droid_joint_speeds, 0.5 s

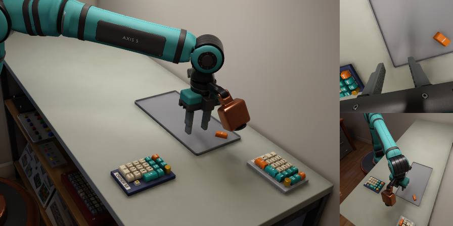R joints 33 16 83 0 81 54, 692 -415 74, 0 0 -100, 100 4 0, 45. Camera 138 -1164 658, 45 73 -51, 87 -48 8

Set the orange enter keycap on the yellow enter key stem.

[-0.12, 0.21, -0.25, 0.00, 0.03, 1.22, 0.59]
